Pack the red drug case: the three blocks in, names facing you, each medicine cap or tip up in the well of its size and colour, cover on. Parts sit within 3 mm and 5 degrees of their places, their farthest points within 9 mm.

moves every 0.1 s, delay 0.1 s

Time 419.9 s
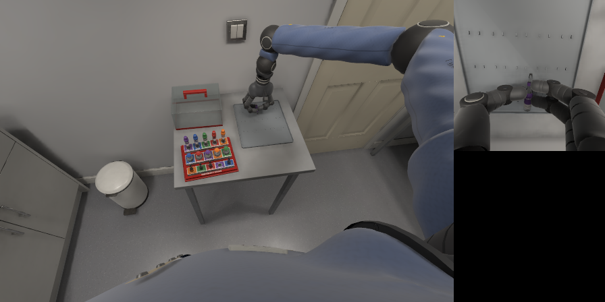C558 R534694436496600503400496491005t500484659i515511660m485513661e617574369 E492557

R482486465503525520500
R483489467501526522500
R483489468500526523500
R483489468498525524500
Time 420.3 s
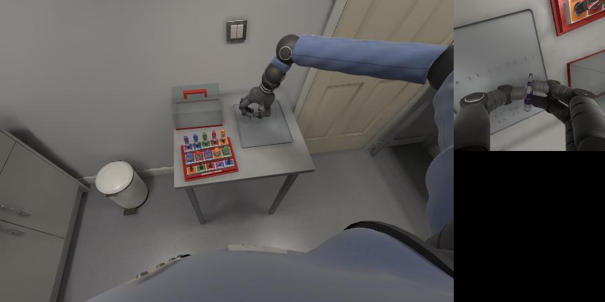C558 R527689424477597511405475521005t500484659i515511660m485514661e638579355 E492557

R483490467497524525500e543517454
R483490468496523526500
R483491467494522527500
R483491468493521528500
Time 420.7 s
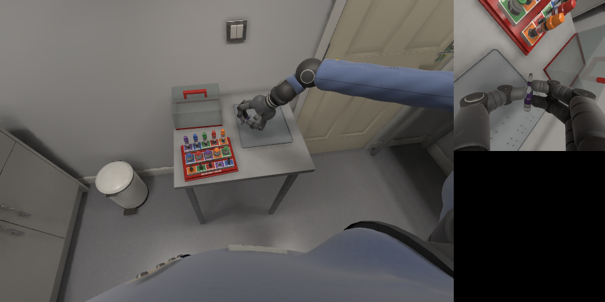C557 R519684410449583523437446555005t500484659i515511660m485514661e655586338 E492557

R483492468491520528500
R483492468490518528500
R483493468489516529500
R483494468488515530500e513519466
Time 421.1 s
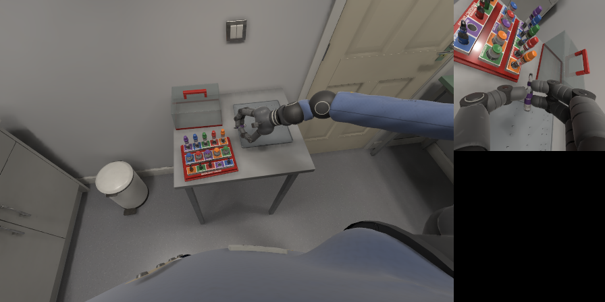C557 R511680397429563532479438576005t500484659i515511660m485514661e665594321 E492557

R483494468488514530500
R482494468487511530500
R483496468486509530500
R482497468485508530500
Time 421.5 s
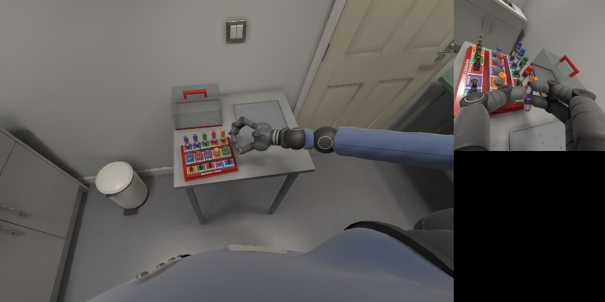C557 R504677385416541537514451586005t500484659i515511660m485514661e669604309 E492557

R481498466485506530500
R478501462487504527500e488538481
R476507459489503522500
R480516467493501514500
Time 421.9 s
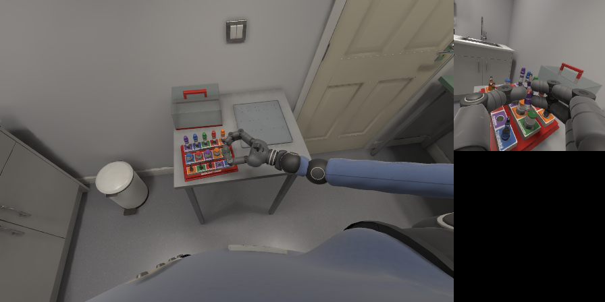C557 R495675370409510540538486591005t500484659i515511660m485514661e666618300 E492557

R489525481
R496522493
R499514498
R499507499
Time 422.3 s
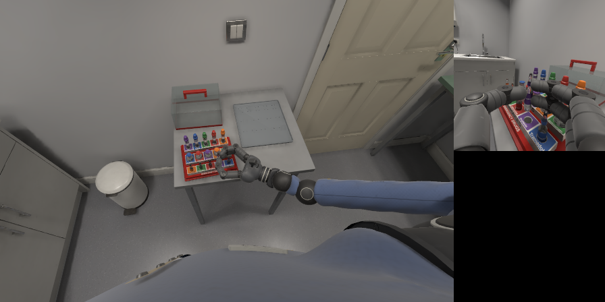C557 R490682361409501540540496591005t500484659i515511660m485514661e661628296 E492557

R499505499
R499504499
R499503499
R499502499
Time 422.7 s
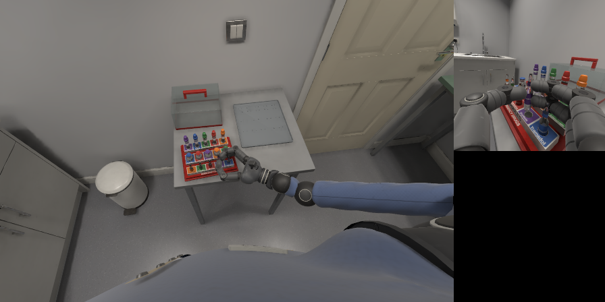C557 R490686361409501540540496591005t500484659i515511660m485514661e660630296 E492557

R499501499
hold
hold
hold
R500500500500501500500
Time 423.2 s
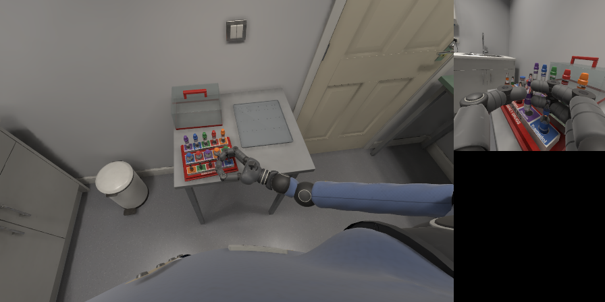C557 R490687361409501540540496591005t500484659i515511660m485514661e659630296 E492557

R501501502
R501502502500501501500
R500503501
R499504499
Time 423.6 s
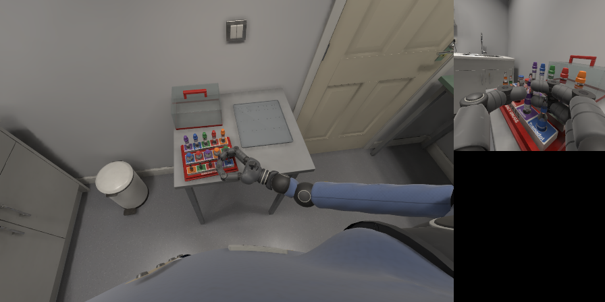C557 R491688362409500542541497591005t500484659i515511660m485514661e659631295 E492557

R499504499
R500505499e499499502
R500505499
R499505499t500503499m500496498
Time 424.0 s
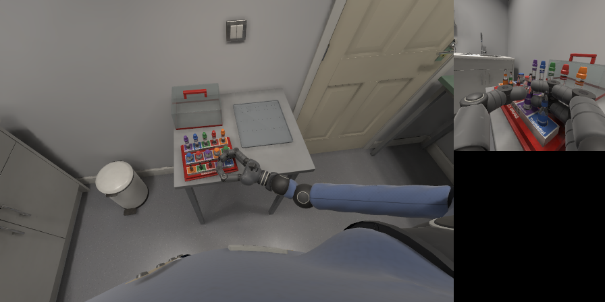C557 R491691362409500542542497591005t500484659i515511660m485514661e658632295 E492557

R499505498
R499503499
R499500499
hold
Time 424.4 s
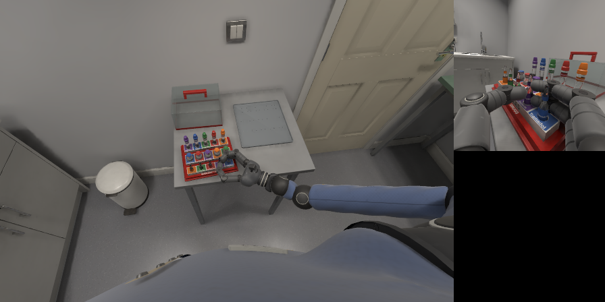C557 R491693362409500542542497591005t500484659i515511660m485513661e657633295 E492557

hold
R499500499
Rt500501499i500499499m500498499
R499500499t500499500i500501500m500501500
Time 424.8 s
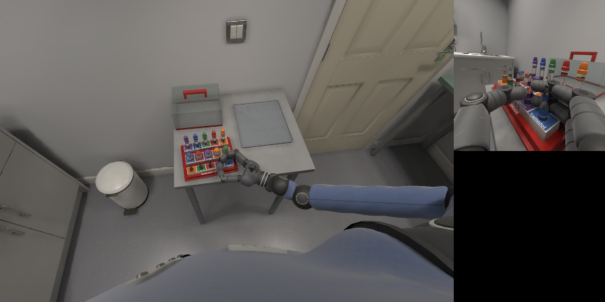C557 R491693362409500542542497591005t500484659i515511660m485513661e657633295 E492557

Rt500498500i500502500m500502500
Rt500497500i500503500m500504500
R499498499t500496500i500505500m500505500
R499494499t500495500i500507500m500508500
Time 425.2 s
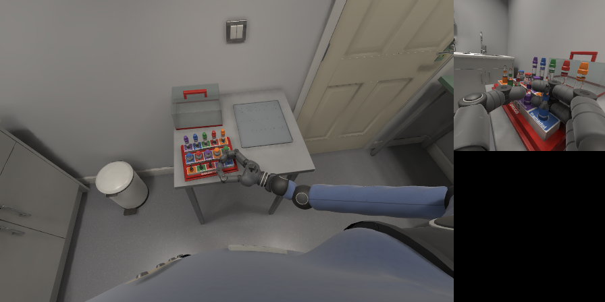C557 R491693362409500542542497591010t500482659i515513660m485515660e657633295 E492557

R499487499501500499500i500506500m500507500
R499471500502499498500t500498499m500503500
R499458502505497497500t500500499
R498455506512492493500m500499500e515467518
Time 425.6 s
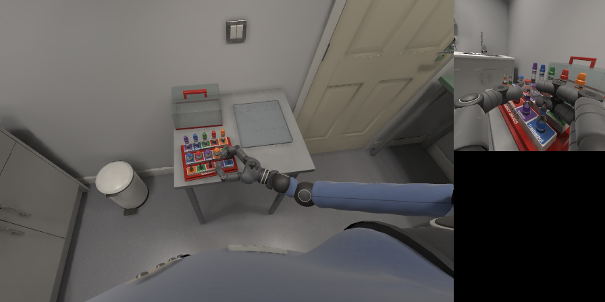C557 R491685362409501541541494591020t500478659i515520660m485522660e659630296 E492557

R496460510518487489500e513462527
R495467515523484487500e508463531
R494475518525483487500e503467533
R492480520526482487500
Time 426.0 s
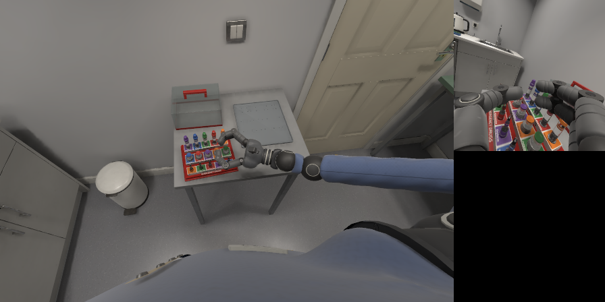C557 R489669367403506525521464591020t500478658i515520660m485521660e664617305 E492557

R492482522527481487500t500496500i500505500m500504500
R492484523527480488500t500495500m500505500
R491486523527480488500
R491488523526480489500i500502500
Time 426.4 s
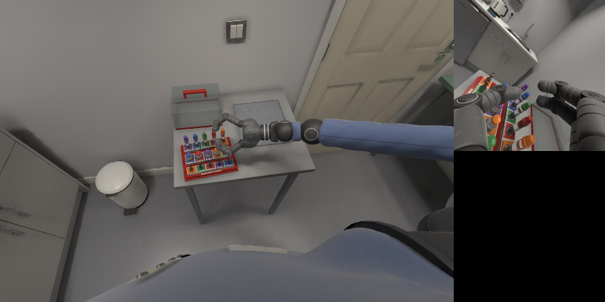C557 R486663376402518503489430571027t500474658i515524660m485524660e661605320 E492557

R491489524527480489500
R490489524527479490500
R489490524527478490500e472480540
R489490524526478489500e468490536
